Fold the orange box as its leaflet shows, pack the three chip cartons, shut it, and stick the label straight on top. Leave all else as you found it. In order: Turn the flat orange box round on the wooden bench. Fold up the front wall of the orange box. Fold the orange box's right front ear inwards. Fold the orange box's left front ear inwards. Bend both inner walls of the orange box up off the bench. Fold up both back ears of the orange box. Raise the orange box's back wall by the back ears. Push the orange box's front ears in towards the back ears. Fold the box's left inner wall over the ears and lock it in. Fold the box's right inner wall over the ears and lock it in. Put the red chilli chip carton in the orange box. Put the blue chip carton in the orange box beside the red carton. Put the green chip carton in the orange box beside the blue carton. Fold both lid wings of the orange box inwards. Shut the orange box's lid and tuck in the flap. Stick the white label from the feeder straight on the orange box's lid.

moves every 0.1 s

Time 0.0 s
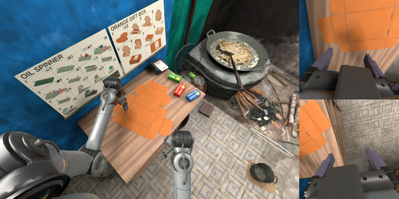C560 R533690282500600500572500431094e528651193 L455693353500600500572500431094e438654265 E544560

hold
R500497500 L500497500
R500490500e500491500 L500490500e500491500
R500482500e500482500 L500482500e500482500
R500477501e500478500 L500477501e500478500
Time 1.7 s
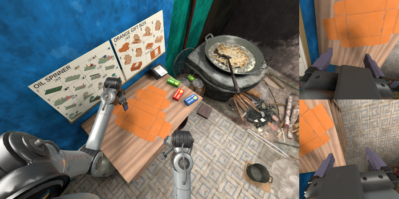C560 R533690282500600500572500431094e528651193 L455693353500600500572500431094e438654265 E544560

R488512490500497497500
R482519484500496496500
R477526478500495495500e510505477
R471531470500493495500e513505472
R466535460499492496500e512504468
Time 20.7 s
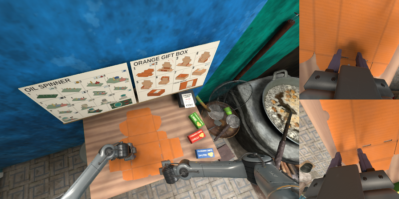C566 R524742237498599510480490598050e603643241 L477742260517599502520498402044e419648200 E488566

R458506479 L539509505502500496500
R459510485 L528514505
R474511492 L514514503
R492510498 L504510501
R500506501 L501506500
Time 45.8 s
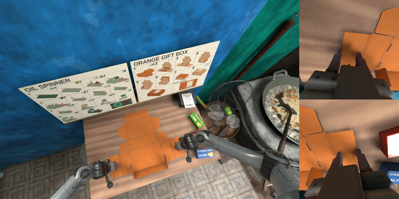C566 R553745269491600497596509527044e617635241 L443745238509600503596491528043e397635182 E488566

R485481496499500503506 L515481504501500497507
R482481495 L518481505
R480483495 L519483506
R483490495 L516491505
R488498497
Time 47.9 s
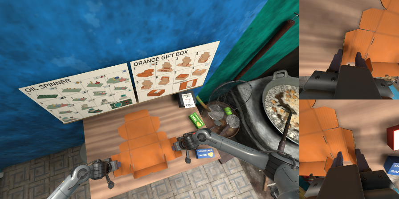C566 R544735267482598495594518527040e619633241 L451734240518598506594481527041e395633181 E488566

R474471492499500502497 L527472506500500498500
R473473492500500498495 L528473508499501502494
R470477492501500495500 L530477509499501505500
R467481492502500494500 L532481510498500506496
R465487491502500495495 L535487510498500505500
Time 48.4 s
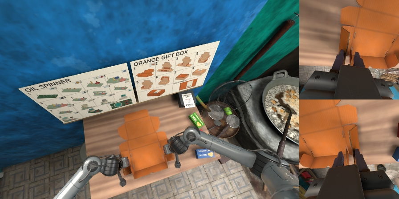C566 R528722262488599496595512527031e611638243 L467722245512599503595488527031e403640186 E488566

R464492490501500496500 L537492511499500504500
R462500489500500500500 L538500510500500500500
R467505491499500503500e481508502 L532505509501500497500e513506513
R499499500500500501500 L500500500
R531491511501500498505 L468491493500500502505
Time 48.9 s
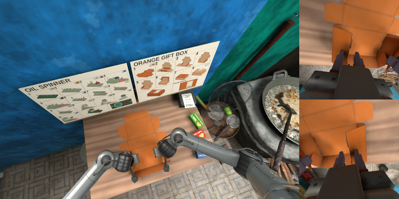C566 R519721260489599497595511528030e598644244 L476721247511599504595488527031e414646192 E488566

R545488517501500497500 L453488491499500504500
R543488522501500497503 L453488497498500503500
R526492534498501499500e510487518 L460492516498500500500e479489515
R507498544496501501500e496488533 L470498534497500497500e477486537
R497504550495500502495e487491534 L474504543497500495494e480484544
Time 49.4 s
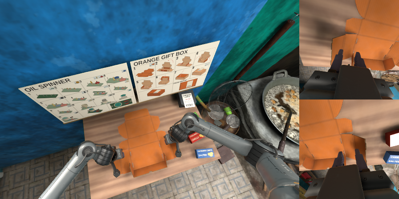C566 R532717278491599494596511527032e607636252 L456717256511599500596489528036e402640197 E488566

R496512545495500503500 L479511540497500495500e491489535
R497527528 L487527526499500497500e503499518
R498541515501500501500 L495541514501500499500e512508502
R499549503 L499549503502500501500
R500547499503500500500 L501547500503500501500
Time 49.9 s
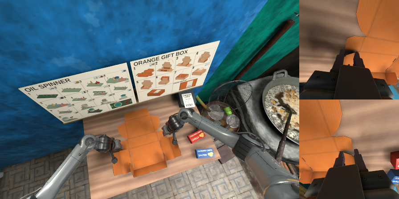C566 R531737289488599491595514526030e598638258 L451737266515599499595486528030e404640206 E488566

R501529499 L500529499
R501510499
hold
hold
hold
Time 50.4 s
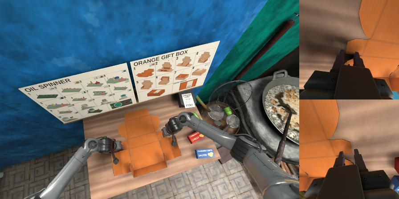C566 R531741289488599493595514527030e596639256 L451741266514599501595486527030e406641205 E488566

hold
R498512502502500501500 L501512505502500501500
R496522504503501501500 L502522509503501501500
R496519502502501501500 L504519506
R496510501 L503510503501500500500
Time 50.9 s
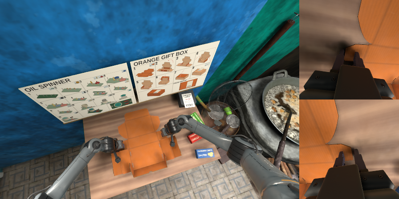C566 R529748290487599496596514526031e593641256 L452748269513599503596486526031e409642207 E488566

R495504499 L505504502
R493503498 L506503501
R491503498 L508503502
R489502497 L510501502
R488496497 L511495503
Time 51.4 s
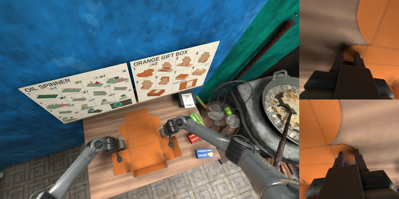C566 R528748290489599497596512526033e592641256 L453748269511599503596488527032e410643208 E488566

R491488497 L509487502
R488481496 L512481503
R486480496 L514480503
R487488496499499503507 L513488503501500497506
L510496502
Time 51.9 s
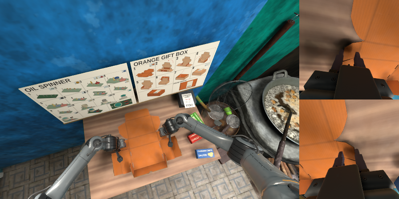C566 R526741289489599497596512526033e594640256 L455741269511599503596489527033e409642207 E488566

hold
R492500497500500503500
hold
hold
hold
R503506500498499507500e508496501 L498506499502500493500
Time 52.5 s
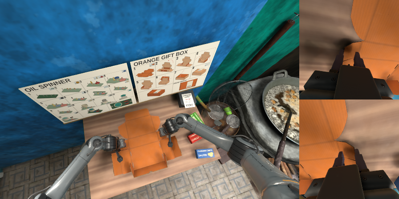C566 R526741289489599497596511526033e594640256 L455741269511599503596489527032e409642207 E488566

R512511503497500511500 L489511496503500489500
R511516502498500508500 L490516496503500492500
R504518500 L495517499
R496511499 L503511501
R492501499 L508502503500500500500
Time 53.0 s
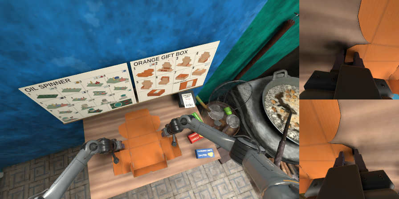C566 R529748290479598494594522526030e595640255 L452748269521597507594478526030e408642205 E488566

R490492498 L508491502
R490481497500500501500 L510481503500500499500
R484476495498500505500 L517476505501500495500
R478477494497500508500 L523477506502500492500e496498499
R470484492498500507500 L529484507502500493500
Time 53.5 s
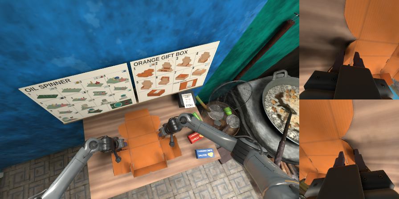C566 R522739288474596492593527525031e597640255 L459739271526596508593473526030e407642204 E488566

R465492490499500504500 L534492509501500496500
R464501490499500504500 L537501509501500497500
R468509491499500504500 L534509509501500496500
R476514493 L524514506
R484516495 L515516504
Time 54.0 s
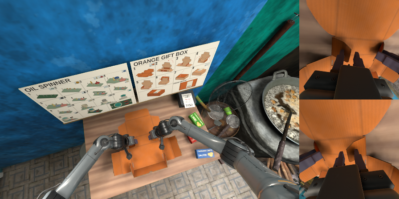C566 R505740283467594491591534525031e586644254 L476740275533594509591466525030e416645209 E488566

R488516497 L511517503
R493513498500500499500 L507514502500500501500
R508497502498500493500e495496509 L492496498495501505500
R523481506496499486500e500492516 L477480493489501510500
R526483508494498483500 L473483494487501512500
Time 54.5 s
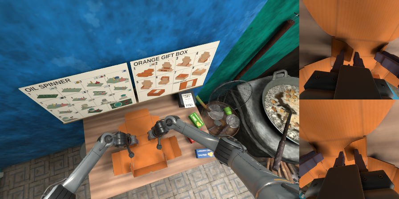C566 R506741283478597488594525525030e581643257 L475741275525597501593475527030e420646214 E488566

R523494505493498483500 L478494493485502512500
R519501502493498482500 L482501493485502511500
R517503503494498483500 L485503494486502510500
R509501502496498490500 L490502496491501507500
hold
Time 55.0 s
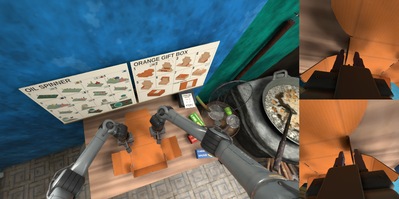C566 R515741286506597477596501527030e567640265 L466741272507597478596499527030e428643227 E488566

hold
hold
hold
hold
L500505499496500499492
